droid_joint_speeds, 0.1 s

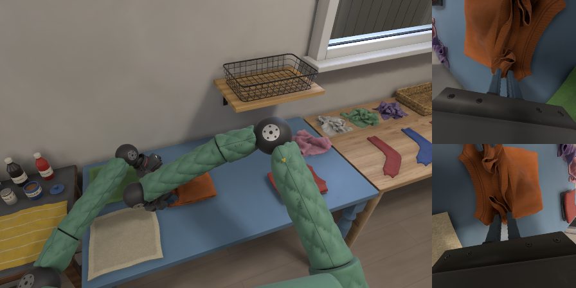R joints 126 2 -119 99 -78 99 -101, 712 76 818, 27 -64 -72, -6 -76 65, 14. L joints 83 38 -69 90 111 -77 -133, 854 70 820, -4 -64 -77, 5 76 -64, 13. Torso joints 333. Base. Camera -35 186 1714, 72 -29 -64, -38 -93 -1

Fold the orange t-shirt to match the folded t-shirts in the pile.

[-0.01, -0.04, 0.02, -0.06, 0.02, 0.02, -0.02, 0.82, 0.00, 0.03, 0.02, 0.00, 0.02, -0.03, -0.02, 0.83, 0.000, 0.000, 0.000, 0.00]
